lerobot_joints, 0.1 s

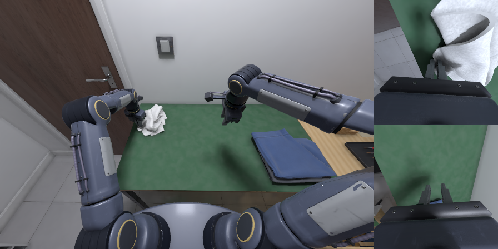R joints 23 15 54 100 -39 71 -51, 446 -159 1042, 26 0 -97, 97 1 26, 26. L joints 4 54 -8 61 -15 63 -22, 613 295 815, 0 0 -100, -34 -94 0, 7. Torso joints 450. Base. Head 0 49. Camera 50 0 1461, 66 0 -75, 0 -100 0
{"right_j1.pos": 23.5, "right_j2.pos": 14.7, "right_j3.pos": 53.7, "right_j4.pos": 100.3, "right_j5.pos": -38.8, "right_j6.pos": 70.8, "right_j7.pos": -51.1, "right_grip.pos": 23, "left_j1.pos": 3.7, "left_j2.pos": 54.1, "left_j3.pos": -8.2, "left_j4.pos": 61.1, "left_j5.pos": -14.7, "left_j6.pos": 62.8, "left_j7.pos": -22.0, "left_grip.pos": 6, "t1.pos": 450.2, "forward.pos": 0.0, "left.pos": 0.0, "turn_left.pos": 0.0, "pan.pos": 0.0, "tilt.pos": 48.8}

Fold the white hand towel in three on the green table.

{"right_j1.pos": 23.4, "right_j2.pos": 14.7, "right_j3.pos": 53.7, "right_j4.pos": 100.3, "right_j5.pos": -38.8, "right_j6.pos": 70.9, "right_j7.pos": -51.1, "right_grip.pos": 23, "left_j1.pos": 3.5, "left_j2.pos": 54.1, "left_j3.pos": -8.5, "left_j4.pos": 61.6, "left_j5.pos": -14.9, "left_j6.pos": 62.3, "left_j7.pos": -21.6, "left_grip.pos": 7, "t1.pos": 450.0, "forward.pos": 0.0, "left.pos": 0.0, "turn_left.pos": 0.0, "pan.pos": 0.0, "tilt.pos": 48.8}
